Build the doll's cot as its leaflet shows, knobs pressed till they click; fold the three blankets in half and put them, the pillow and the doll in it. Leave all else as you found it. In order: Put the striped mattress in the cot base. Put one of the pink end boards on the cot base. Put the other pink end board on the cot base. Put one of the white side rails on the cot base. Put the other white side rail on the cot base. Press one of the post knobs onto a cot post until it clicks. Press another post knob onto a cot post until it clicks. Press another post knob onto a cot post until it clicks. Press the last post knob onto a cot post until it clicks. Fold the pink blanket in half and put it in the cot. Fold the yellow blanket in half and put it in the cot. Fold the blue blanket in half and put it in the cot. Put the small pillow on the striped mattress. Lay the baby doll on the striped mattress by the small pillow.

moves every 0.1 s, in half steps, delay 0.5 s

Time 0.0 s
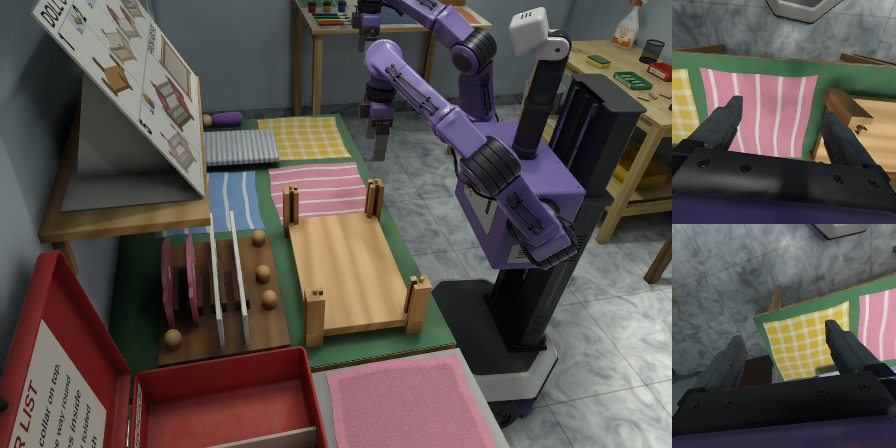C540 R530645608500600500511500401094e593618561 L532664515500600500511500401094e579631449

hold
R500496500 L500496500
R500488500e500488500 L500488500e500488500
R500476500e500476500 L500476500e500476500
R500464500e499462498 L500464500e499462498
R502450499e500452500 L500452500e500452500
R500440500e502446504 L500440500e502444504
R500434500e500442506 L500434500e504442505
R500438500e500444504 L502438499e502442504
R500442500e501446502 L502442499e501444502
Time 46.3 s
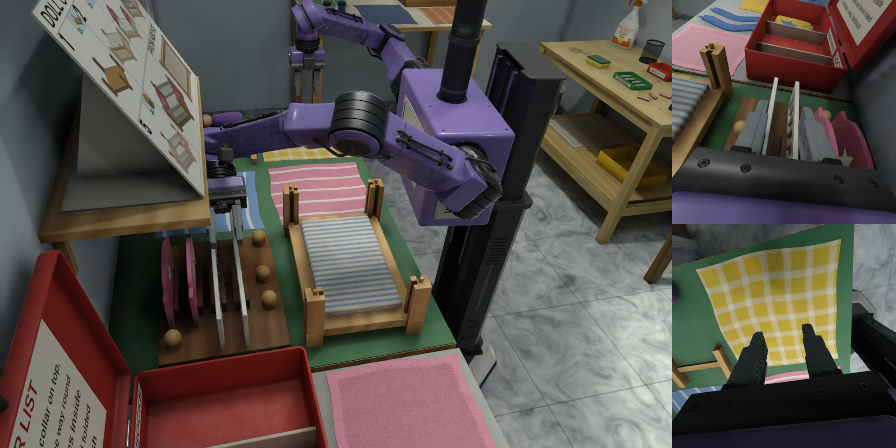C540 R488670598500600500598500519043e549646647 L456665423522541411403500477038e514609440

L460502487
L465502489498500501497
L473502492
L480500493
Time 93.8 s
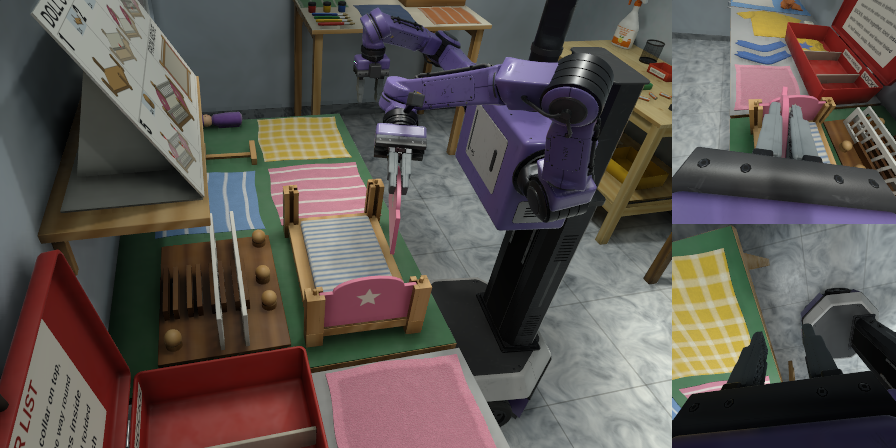C540 R534675602500600500598500520043e595651651 L536639436493541409400500507011e600587436

L463498535500532500500
L461500536500534500500
L461500536500534500500
L462500538500534500500
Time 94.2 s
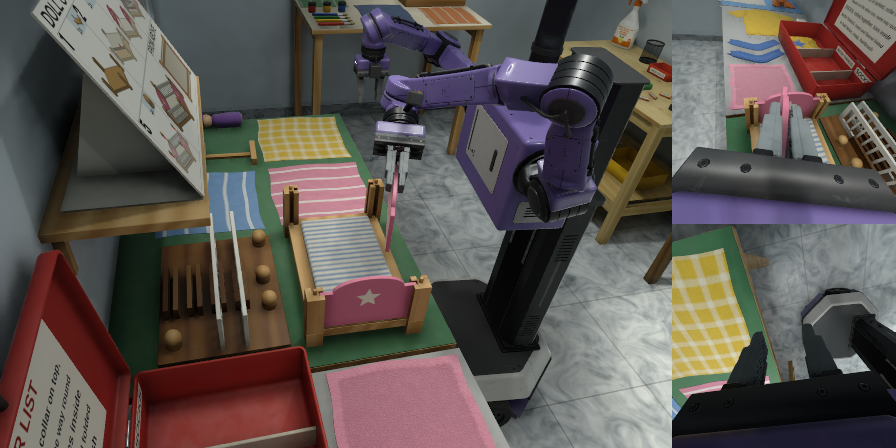C540 R534675602500600500598500520043e595651651 L533639439486541410401500515011e599587435

L464500537500534500500
L462500538500534500500
L462500538500534500500
L462500538500534500500
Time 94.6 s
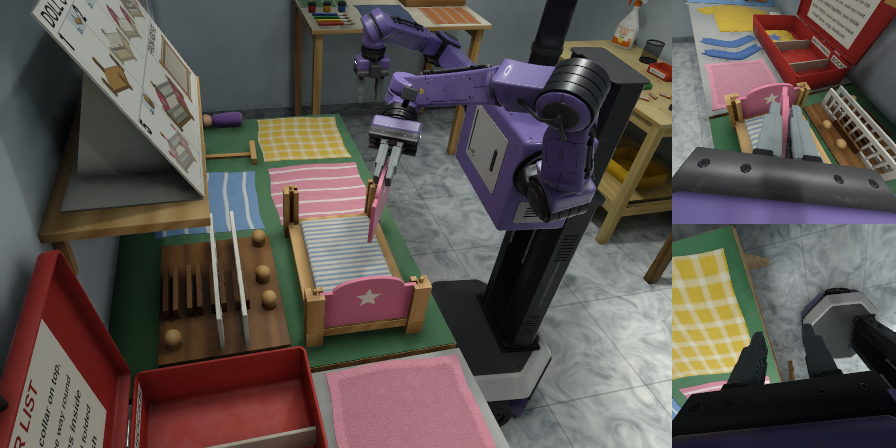C540 R534675602500600500598500520043e595651651 L526639445468541414406500535011e597589434

L464500539500534500500
L464500539500534500500
L465498541500534500500
L467498540500534500500
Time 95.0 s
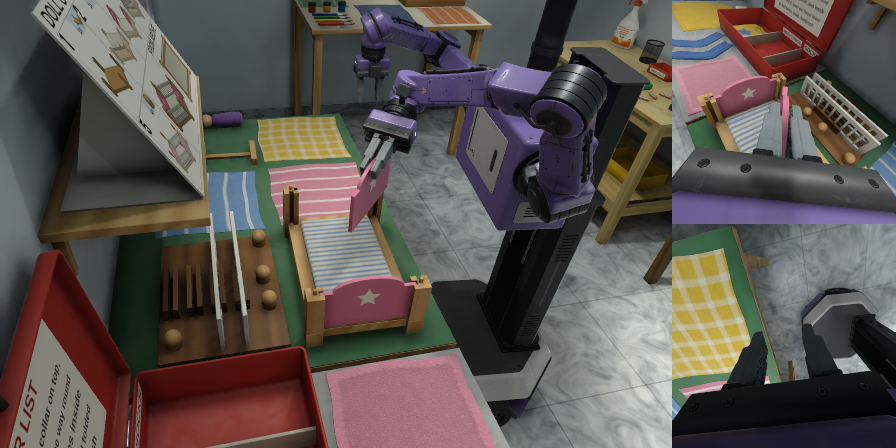C540 R534675602500600500598500520043e595651651 L521639451454541421414500550011e595590431

L469500539500536500500
L471500538500536500500
L475500539500534500500
L477502538500534500500
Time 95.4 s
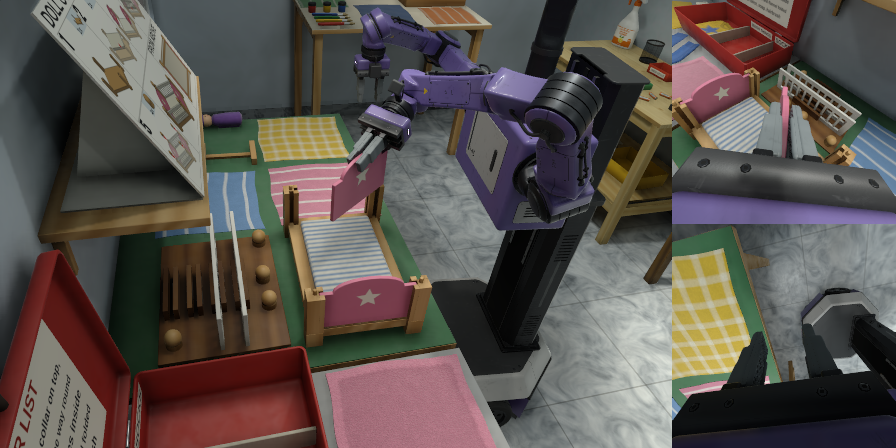C540 R534675602500600500598500520043e595651651 L515639457440541431425500566011e593593428

L478500540501534502500
L478502540501534502500
L478500540500534500500
L480502539500534500500
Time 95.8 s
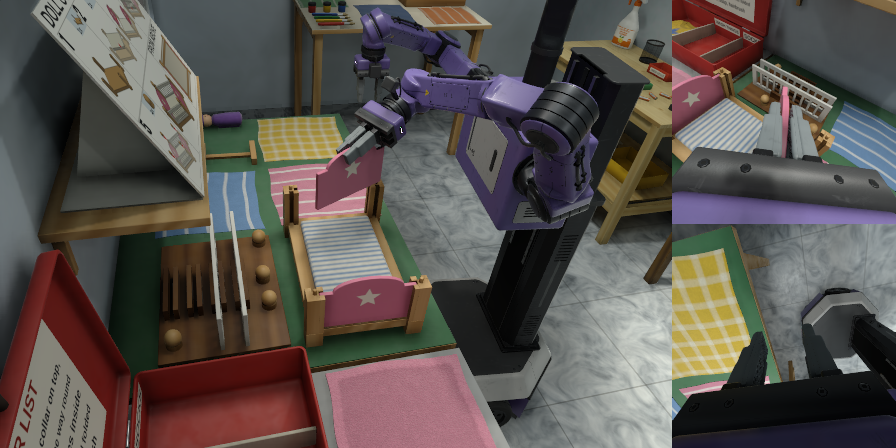C540 R534675602500600500598500520043e595651651 L509639464427541445440500580011e591596424

L481502536500532500500
L483504536500528500500
L486506530500524500500
L489510526500520500500
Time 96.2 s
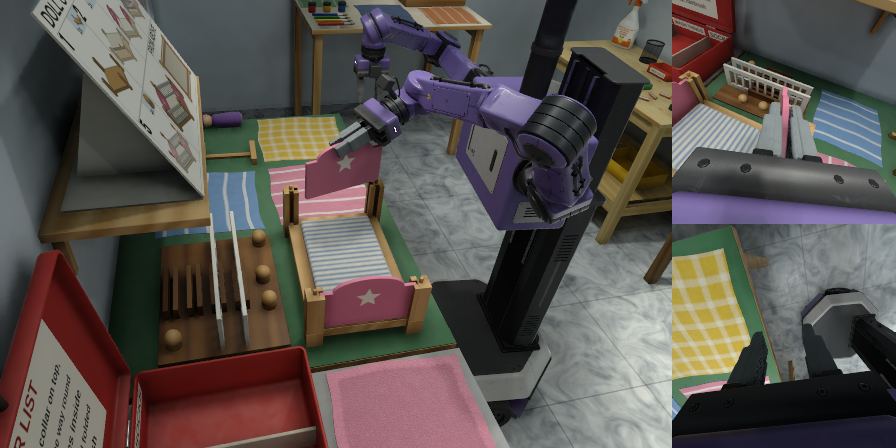C540 R534675602500600500598500520043e595651651 L506639471418540460456500590011e590599420

L493512518
L495512513500508500500
L497510508
L500508504
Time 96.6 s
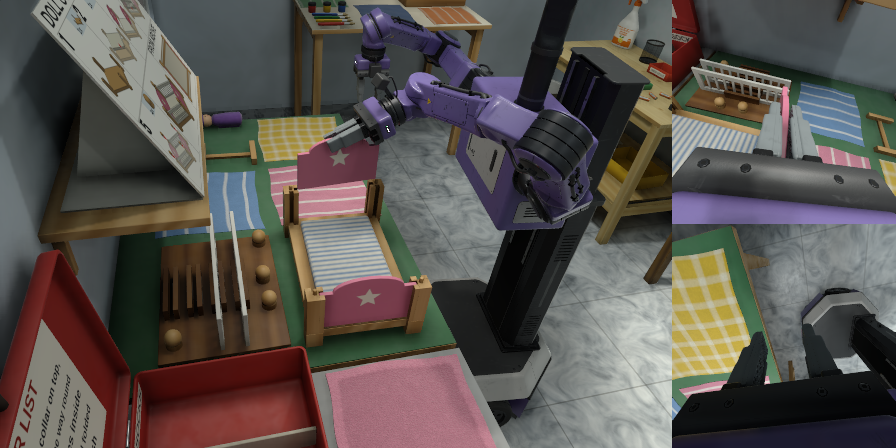C540 R534675602500600500598500520043e595651651 L502640477412541476474500597011e588603417

hold
hold
hold
hold
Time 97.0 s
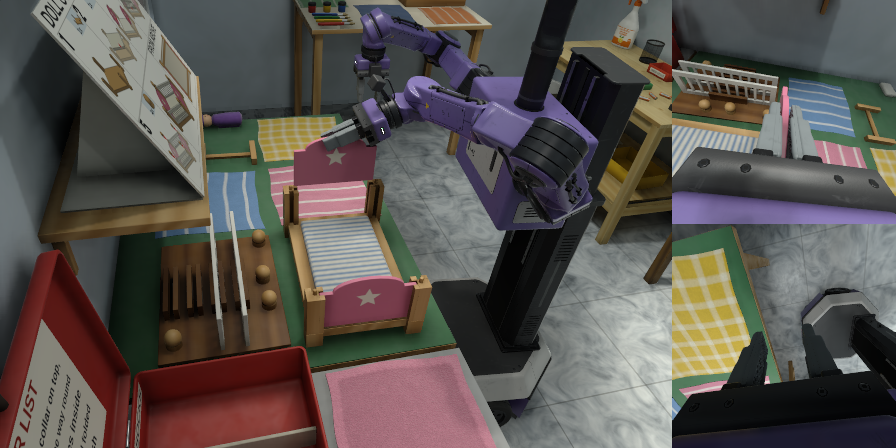C540 R534675602500600500598500520043e595651651 L501642480411541482480500598011e587604416

L500500500
L500502500
L502504499
L502504499
L502504499
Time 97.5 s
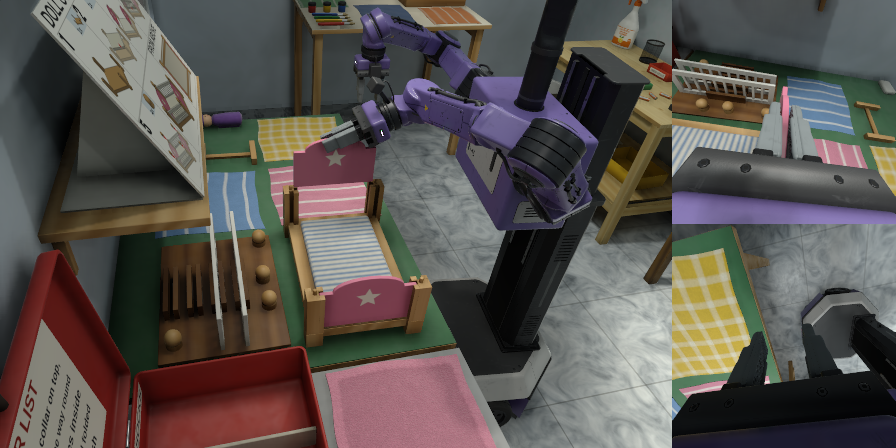C540 R534675602500600500598500520043e595651651 L501643480410541482480500598011e587604416

hold
L502504499
L503504501
L502504499
L500504500
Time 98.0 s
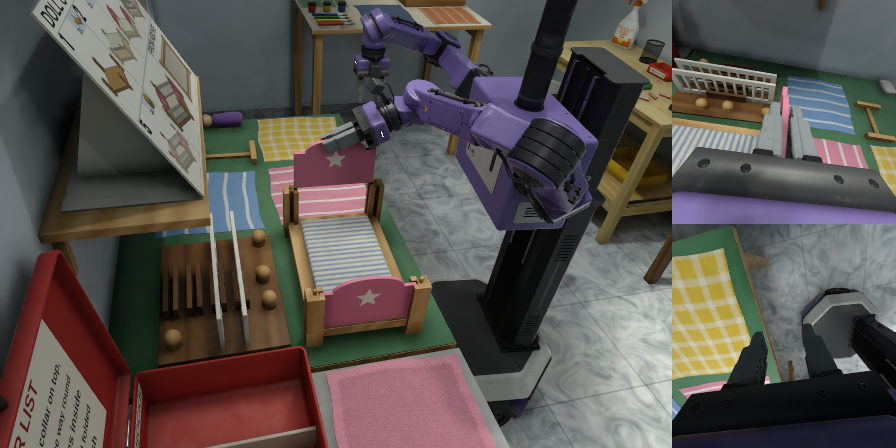C540 R534675602500600500598500520043e595651651 L501643480410541482480500598011e587604416

L500504500
L500504500
L500504500
L500506500
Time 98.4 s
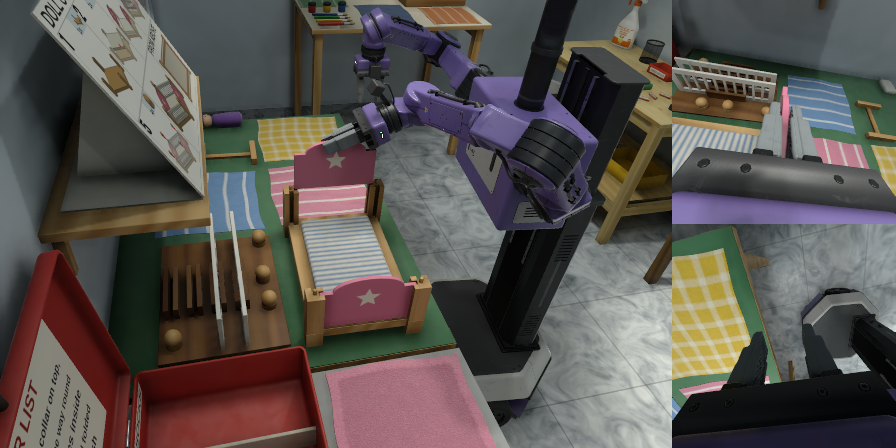C540 R534675602500600500598500520043e595651651 L501644480410541482480500598011e587604416

hold
L500506500
hold
L502504499
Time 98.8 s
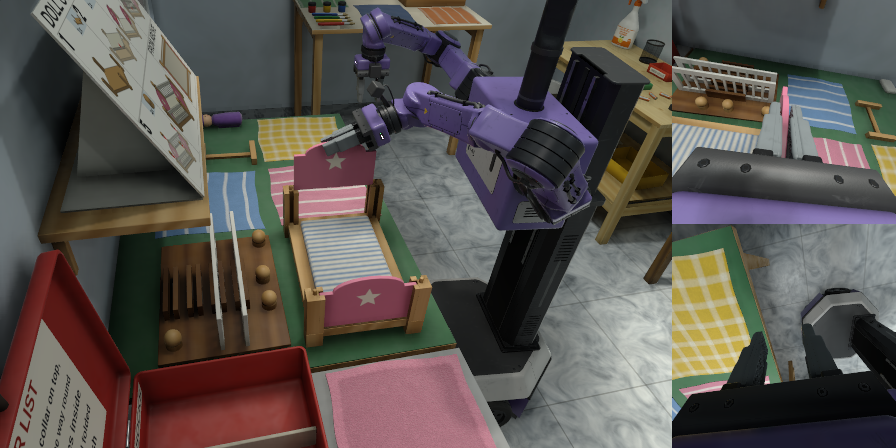C540 R534675602500600500598500520043e595651651 L501645480410541482480500598011e586605416

L502504499
L502504499
L500504500
hold
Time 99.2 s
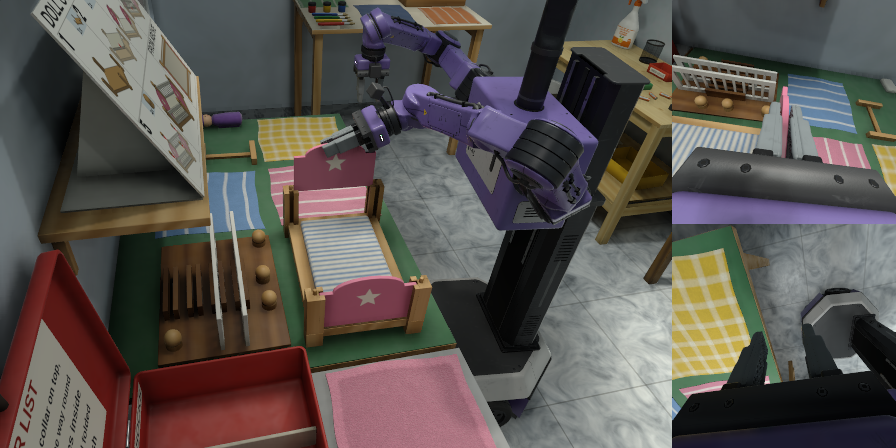C540 R534675602500600500598500520043e595651651 L501646480410541482480500598011e586605416

hold
hold
hold
L500504500
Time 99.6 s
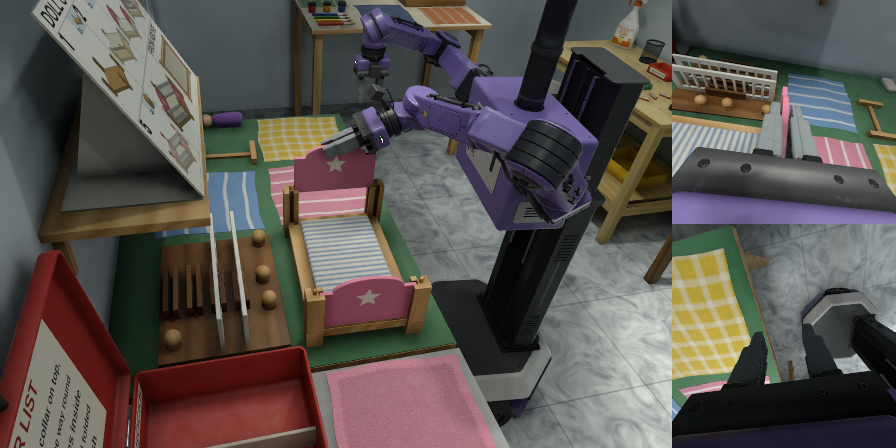C540 R534675602500600500598500520043e595651651 L501646480410541482480500598011e586605416

L500508500
L500512500
L502514499
L502514499
L500514500
L500514500
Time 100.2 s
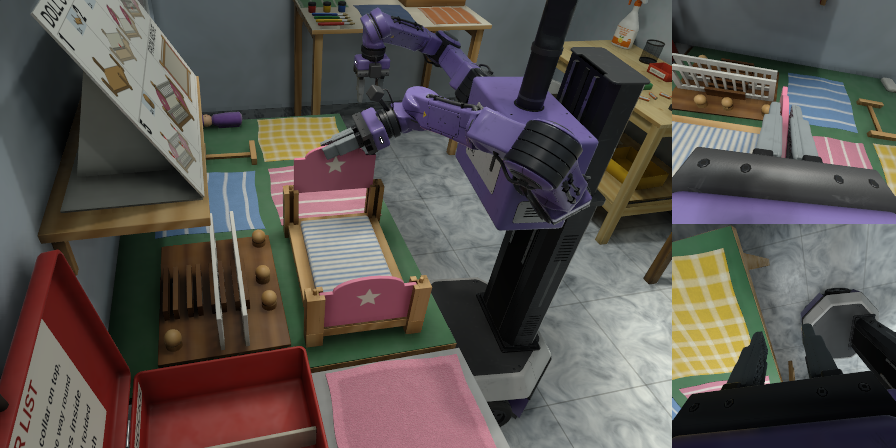C540 R534675602500600500598500520043e595651651 L501647480410541482480500598011e586605417

L501514502
L501514502502500499500
L500514500
L500514500
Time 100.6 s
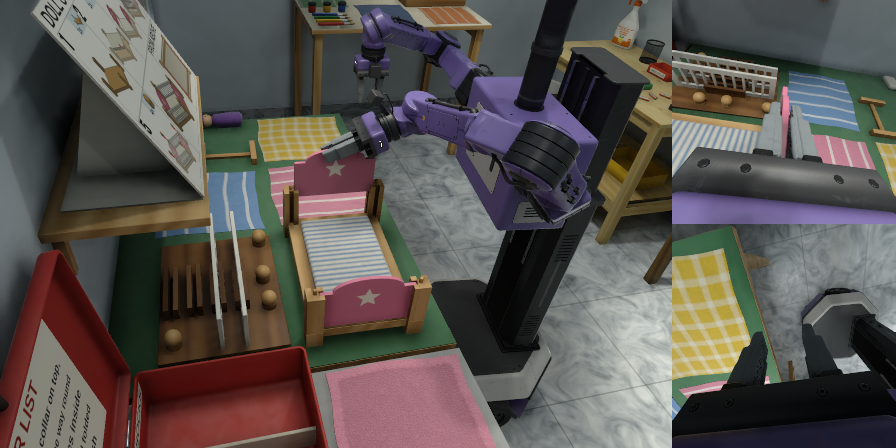C540 R534675602500600500598500520043e595651651 L501650480410541482480500598011e585606417

L500514500
L502514499
L502514499
L502516499
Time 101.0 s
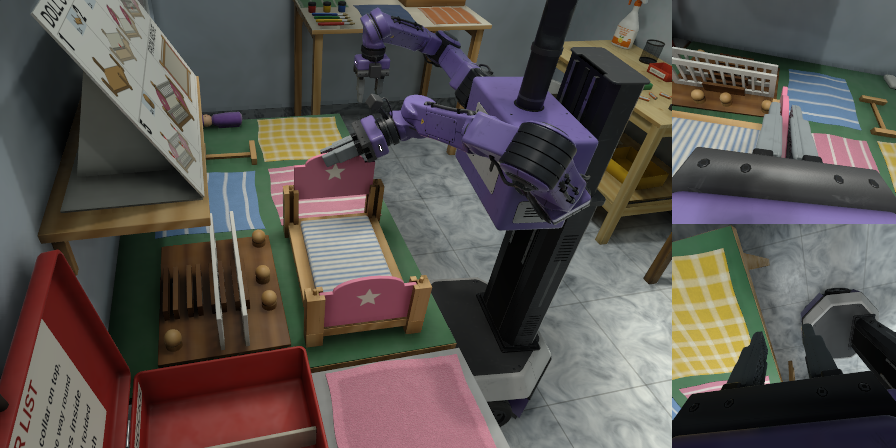C540 R534675602500600500598500520043e595651651 L501652480411541482480500598011e584606417

L500514500
L500514500
L500514500
L500514500
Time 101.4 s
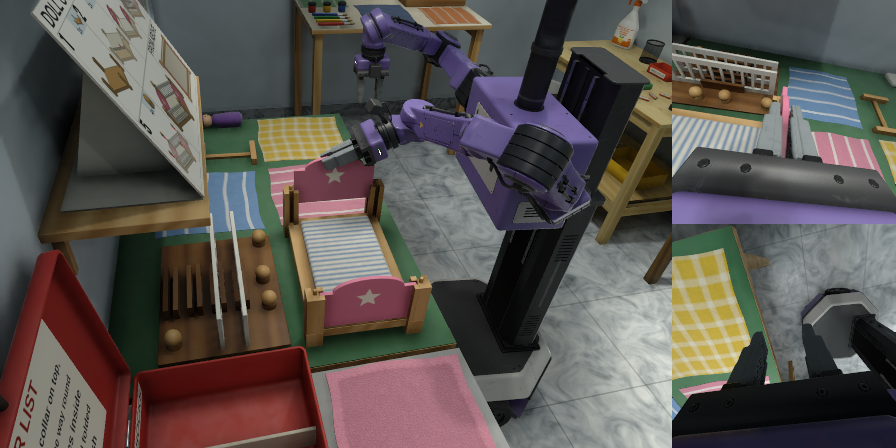C540 R534675602500600500598500520043e595651651 L501654480411541482480500598011e583607417

L500514500
L500514500
L500514500
L500514500
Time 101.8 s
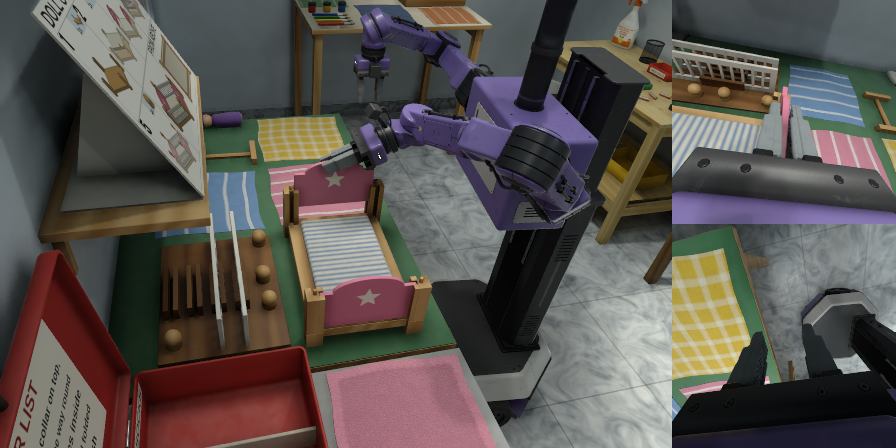C540 R534675602500600500598500520043e595651651 L501657480411541482480500598011e582607417

L502514499
L502514499
L500514500
L501514502
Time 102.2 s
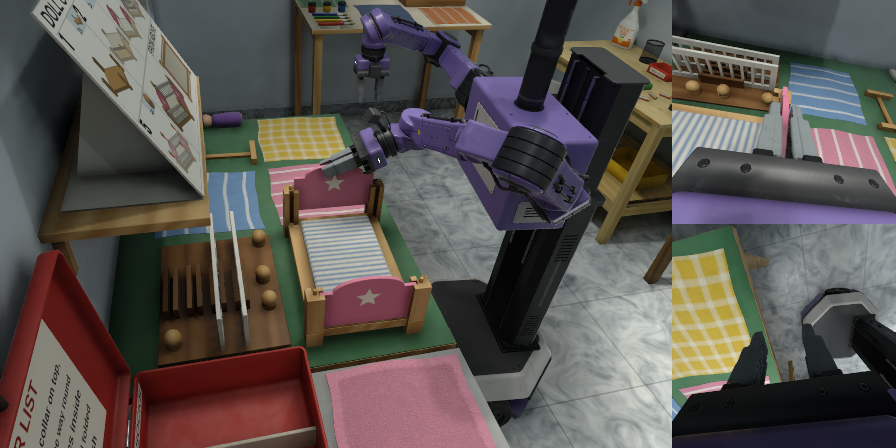C540 R534675602500600500598500520043e595651651 L501660480411541482480500598011e581608417

L501514502
L500514500
L500514500
L500512500
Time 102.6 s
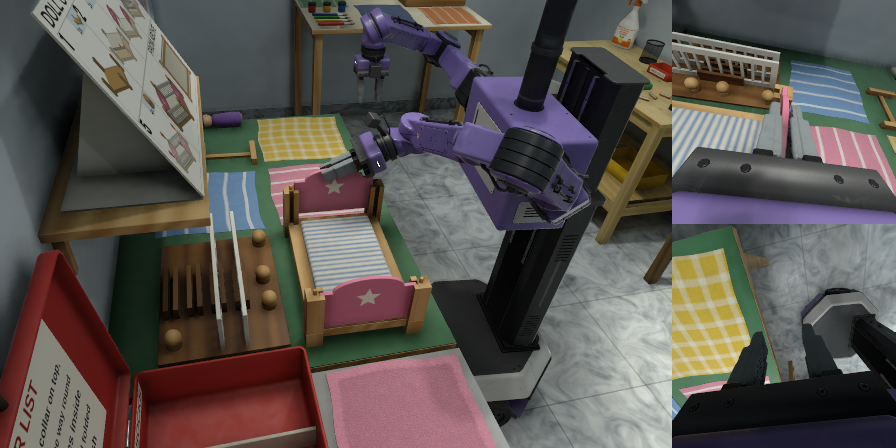C540 R534675602500600500598500520043e595651651 L501662480411541482480500598011e580609418

L502510499
hold
L500504500
L500504500
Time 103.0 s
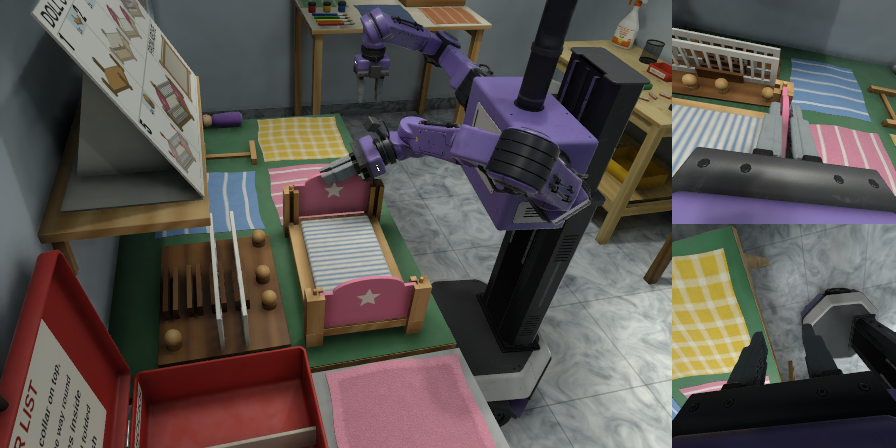C540 R534675602500600500598500520043e595651651 L501665480411541482480500598011e579609418

L500504500
L500504500
L500504500
hold
